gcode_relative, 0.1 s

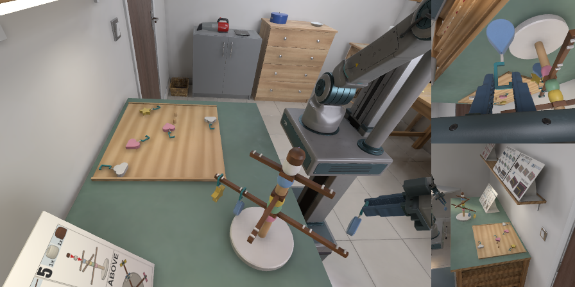R 180 464 200, 50 -39 -77, 69 72 8, 22. Base. Camera 587 721 597, -10 -76 -64, -99 6 8

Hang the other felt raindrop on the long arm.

G91 G1 X2.1 Y21.0 Z-9.2 A-2.1 B-0.6 C1.4 S0.2
